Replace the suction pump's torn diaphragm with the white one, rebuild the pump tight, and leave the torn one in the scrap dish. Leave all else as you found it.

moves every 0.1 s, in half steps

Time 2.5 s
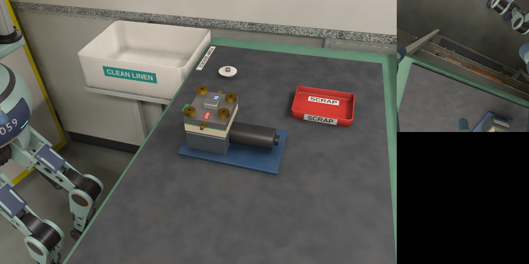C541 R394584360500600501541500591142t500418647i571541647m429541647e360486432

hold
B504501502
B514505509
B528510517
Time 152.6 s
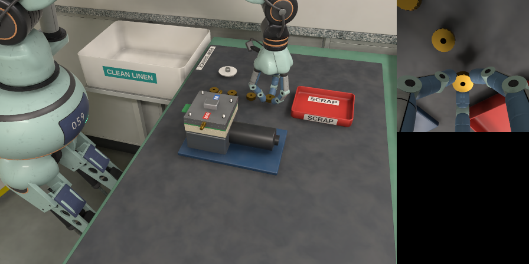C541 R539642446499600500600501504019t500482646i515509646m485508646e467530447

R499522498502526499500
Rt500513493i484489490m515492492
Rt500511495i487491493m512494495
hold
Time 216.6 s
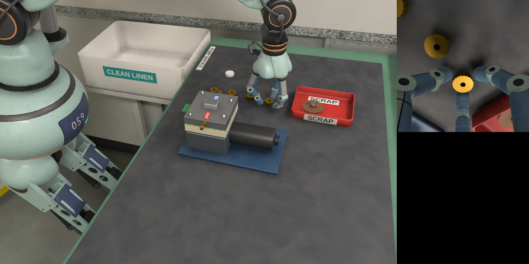C541 R539644446500600500600500497031t500476646i520512647m480512647e468531447

hold
hold
Rt500505500i495497500m505498500
hold
Ri495497500m505497500
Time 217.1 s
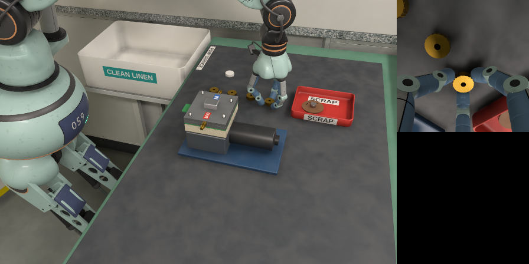C541 R539644446500600500600500497023t500481646i517510647m483510647e468531447

Rt500505500i495497500m505497500
Rt500501500i497499499m502499499
Rt500506497i490495495m509495495
Rt500512494i483490490m517490490
Rt500516492i479488487m521488487
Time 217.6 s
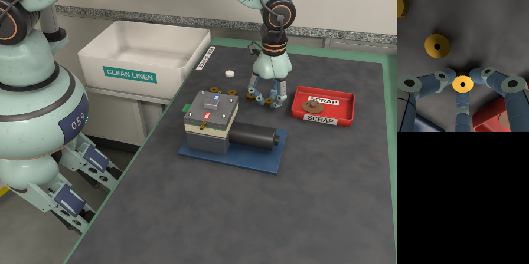C541 R539644446500600500600500497020t500482646i516509647m484509647e468531447

R500488500500490500500
R500468500500470500500
R495444494500446500500
R484424482500424500500
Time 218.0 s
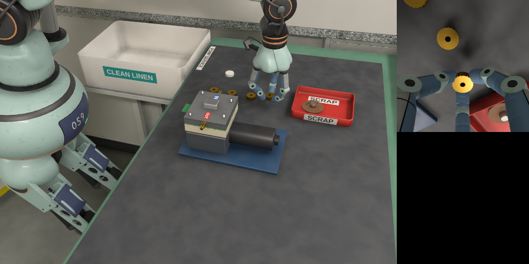C541 R538638446500600500598500519019t500482646i515509646m485508646e466527447

R474414467500412500500
R465414456498406501500
R459420448498406501500
R455424441498406501500
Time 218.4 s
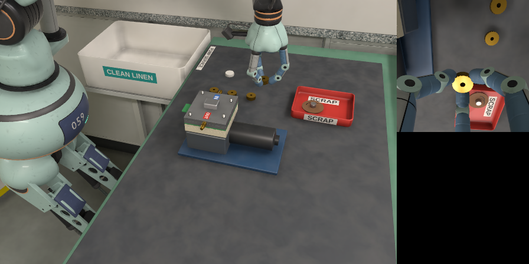C541 R531619436501600500564500577019t500482646i515509646m485508646e456513443

R449438433498404501500
R442464426498406501500
R438486418498406501500
R436496415498404501500
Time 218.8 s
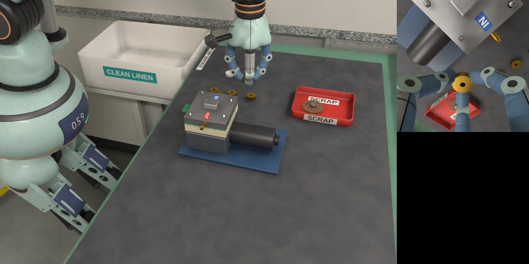C541 R519610420501600500497500600019t500482646i515509646m485508646e445504437

R437502420498406501500
R442506426498406501500
R456516443498412501500
R476526468498426501500t500515492i481488488m520490489
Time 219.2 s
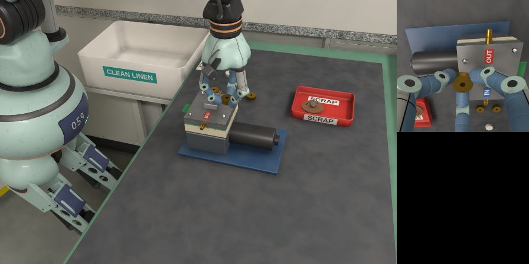C541 R507612404500600500434500575019t500482646i515509646m485508646e439501432

R491524489498450501500
R499512498500478500500
R500502500500494500500
hold
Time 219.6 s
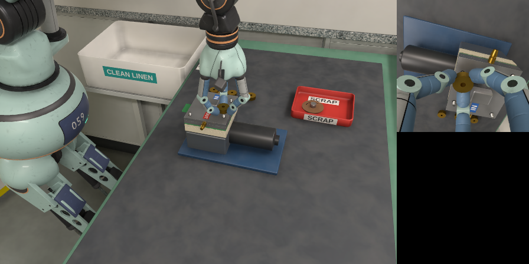C541 R505615403500600501419500558019t500483646i515508647m485509646e440502430

hold
hold
R500502500
R500506500
R500510500
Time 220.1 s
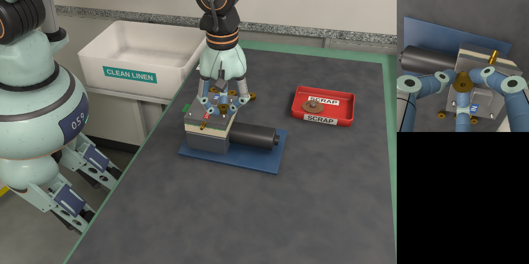C541 R505616403500600500418500558019t500483646i515508647m485509646e441502430

R501512502
R501510502
R500508500500524500500
R500504500500566500500i480489488m519489489
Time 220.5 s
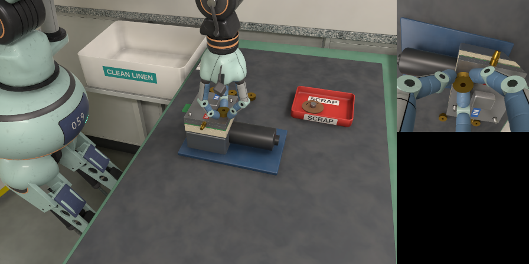C541 R505618403500600500423500564019t500483646i516508646m486510646e442503430

R500504500500596500500
R500502500500604500500
R500502500500606500500
R500502500500606500500i479490488m518488489
